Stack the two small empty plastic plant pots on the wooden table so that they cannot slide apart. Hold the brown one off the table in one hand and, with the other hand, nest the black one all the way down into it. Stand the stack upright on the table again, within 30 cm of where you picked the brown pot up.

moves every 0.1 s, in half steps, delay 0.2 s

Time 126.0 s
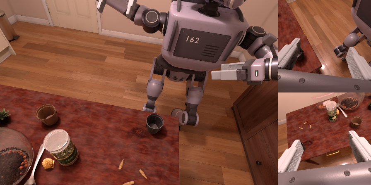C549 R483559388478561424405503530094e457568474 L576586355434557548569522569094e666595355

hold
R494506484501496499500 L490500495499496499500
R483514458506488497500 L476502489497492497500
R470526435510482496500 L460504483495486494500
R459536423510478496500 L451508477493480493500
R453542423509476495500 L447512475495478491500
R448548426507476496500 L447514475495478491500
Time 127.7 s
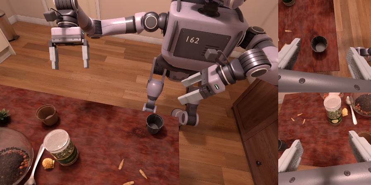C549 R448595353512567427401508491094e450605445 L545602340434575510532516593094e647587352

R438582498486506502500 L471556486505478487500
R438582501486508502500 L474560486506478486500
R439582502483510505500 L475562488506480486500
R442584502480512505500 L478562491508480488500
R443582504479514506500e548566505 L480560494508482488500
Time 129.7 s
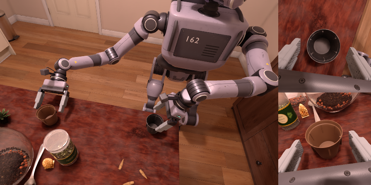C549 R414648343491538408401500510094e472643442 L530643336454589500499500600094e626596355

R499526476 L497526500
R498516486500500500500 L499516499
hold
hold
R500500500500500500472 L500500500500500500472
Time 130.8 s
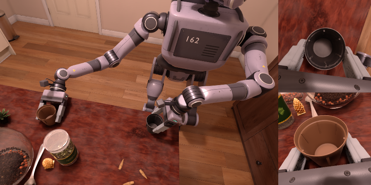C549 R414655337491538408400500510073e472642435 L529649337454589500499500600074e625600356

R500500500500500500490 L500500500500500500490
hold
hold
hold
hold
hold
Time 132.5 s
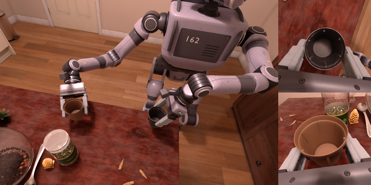C549 R450639335525538411404500473072e475645439 L529633336454589499498500600074e625591355

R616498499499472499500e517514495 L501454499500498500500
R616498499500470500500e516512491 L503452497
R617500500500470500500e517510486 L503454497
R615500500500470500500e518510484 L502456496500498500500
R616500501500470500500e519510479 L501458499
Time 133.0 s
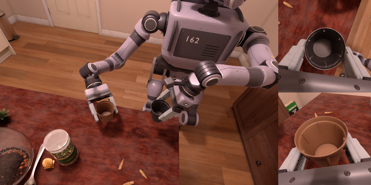C549 R483638335547538420414500449072e480649439 L530621335454589499497500600074e624585355

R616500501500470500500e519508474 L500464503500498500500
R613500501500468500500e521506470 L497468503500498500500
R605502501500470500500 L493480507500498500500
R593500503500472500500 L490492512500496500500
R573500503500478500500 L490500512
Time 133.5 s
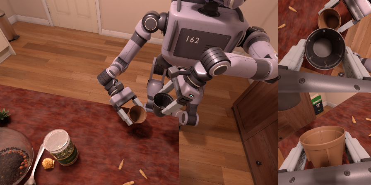C549 R514638335568538437432500427072e485651432 L530610335454589498496500600074e623579356

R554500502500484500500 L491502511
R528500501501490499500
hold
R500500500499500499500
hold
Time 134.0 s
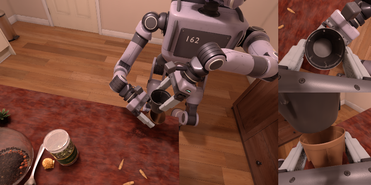C549 R531638335578538450446500416072e488651426 L528609338454589497494500600074e621578357

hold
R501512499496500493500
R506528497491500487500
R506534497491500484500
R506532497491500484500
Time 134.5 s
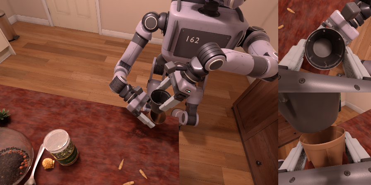C549 R532639335579535450447500415072e489652427 L528609338454589497494500600074e622578357

R506530497492500486500 L500500500
R506526497492500488500
R504518499493500490500
R503514500496500493500
R501508499497500497500
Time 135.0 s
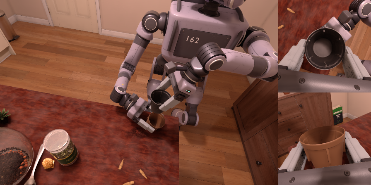C549 R533648334583520448447500415072e496656432 L528610337454589497494500600074e622578357

R501502499499500499500
R500500500
hold
hold
R500504500e507504499
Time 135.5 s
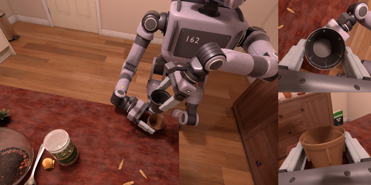C549 R533650334584515447447500415072e498657432 L528610337454589497494500600074e622578357

R500508500
R500500500
hold
hold
hold
hold
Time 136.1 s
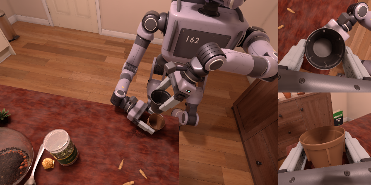C549 R533650334584515447447500416072e499658432 L528610337454589497494500600074e621578357

hold
R500500500500500500522
hold
hold
hold
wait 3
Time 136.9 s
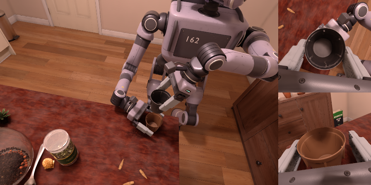C549 R533650334584515447447500415094e499658432 L528610338454589497494500600074e621578357

R497506503504500507500
R496514504508500514500
R497518506509500516500
R497516506509500516500
R497514506511500515500
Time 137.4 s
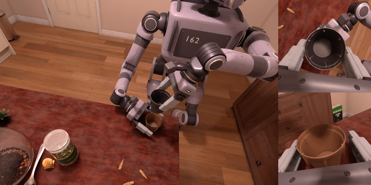C549 R533652335582523448446500416094e497657432 L528610338454589497494500600074e621578357

R496512504509500513500 L500500500
R497512503507500510500
R497508503504500507500
hold
hold
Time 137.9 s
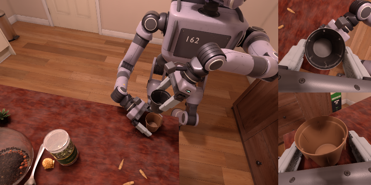C549 R532655336579536450446500416094e493655432 L528610337454589497494500600074e621578357

R500500500500500500472
hold
hold
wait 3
R500496500
R500476500
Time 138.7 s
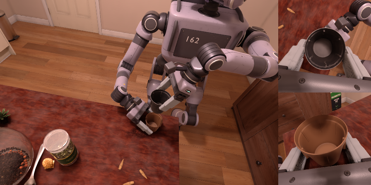C549 R532655336578537450447500416073e492655432 L528610337454589497494500600074e621578357

R499450499500500500490
R497436497
R496438496
R497448497
R499462499
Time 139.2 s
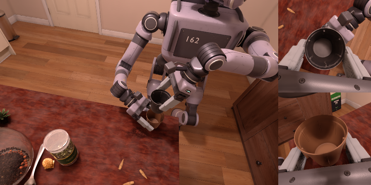C549 R532645336578537450446500416073e490653430 L528610337454589497494500600074e621578357

R499480499
R500492500
hold
hold
L497518500
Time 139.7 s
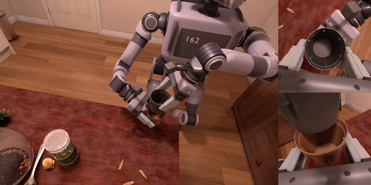C549 R531638336579537451447500415073e487651426 L528610337454589497494500600074e621578357

L496538501
L497544500
L500540500
L500536500
L500532500
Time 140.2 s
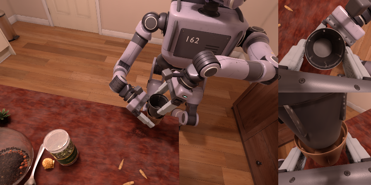C549 R531638336578537450447500415073e487651426 L527617337454589497494500600074e622581356

L501526499
L500520500
L500512500
L500506500
hold
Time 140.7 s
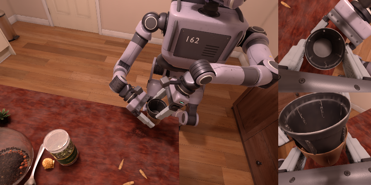C549 R531639336578537451447500415073e488651426 L527624338454589497494500600074e623586356

hold
L500504500500500500521
hold
hold
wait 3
L508488500
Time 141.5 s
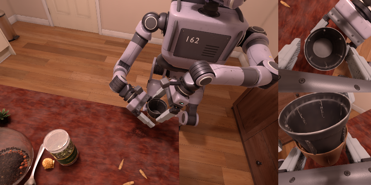C549 R532638335579537450447500415073e488651426 L527625338454589497494500600094e623586356

L524466502
L544448503
L559442505
R483500497500506500500 L569446504
R449500492500516500500e494500514 L575456504
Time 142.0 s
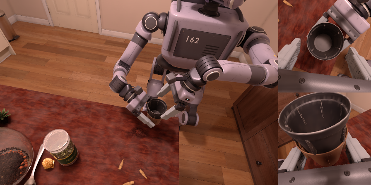C549 R531638336579537450447500415073e488651426 L532618338454589497494500600094e628583354

R417500490500524500500e488498522 L571472505
R396502488500530500500e481494526 L556486505
R389502486500530500500e478492523 L535496503
R384506487500528500500e478490518 L515500502
R387508487500526500500e480490513
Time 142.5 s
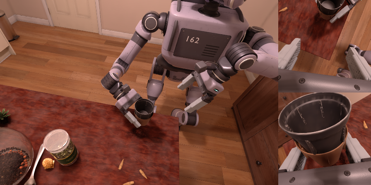C549 R516638333570537438434500425073e485651431 L550608339453588497494500600094e645580352

R394514489501524501500e483490511
R404520491501520501500e487492507 L500500500499500499500
R414526493500518500500
R425530493500516500500
R439536494500514500500
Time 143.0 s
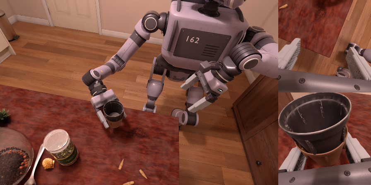C549 R487641330554538425419500442073e480648434 L552608339454589497494500600094e647580352

R456538494499510501500
R470540497500508500500
R483538499500506500500
R492532500500504500500
R497522500
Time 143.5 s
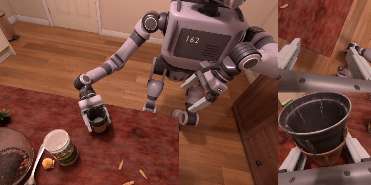C549 R471651329545537419413500451073e479648435 L552608339454589497494500600094e646579352

R500510500501502501500
R500506500
hold
hold
R500500500500500500500
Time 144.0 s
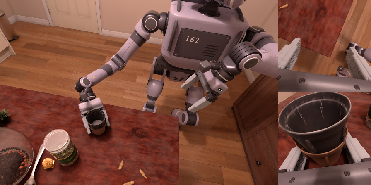C549 R470655329543537418411500454073e481649436 L552608339454589497494500600094e646579352

hold
hold
hold
R500500500500500500521
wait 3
R495498510
R483492532
R471480551
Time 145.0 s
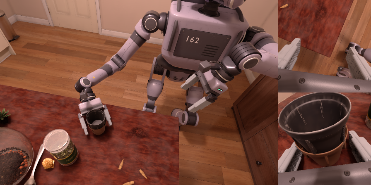C549 R470655329543537418411500454094e481649436 L552608339454589497494500600094e646579352

R464464567
R462450571
R464440567
R471442554e482484528
R479452539e488488517
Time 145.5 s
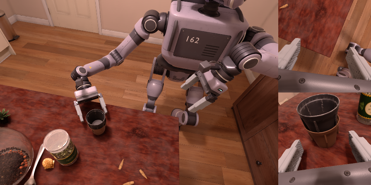C549 R463648343543537418411500454094e477647446 L552608339454589497494500600094e646579352

R488466522
R494482511
hold
hold
hold
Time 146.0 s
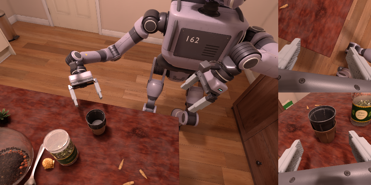C549 R458637352543537418411499454094e473644451 L552608339454589497494500600094e646579352

hold
hold
hold
hold
hold
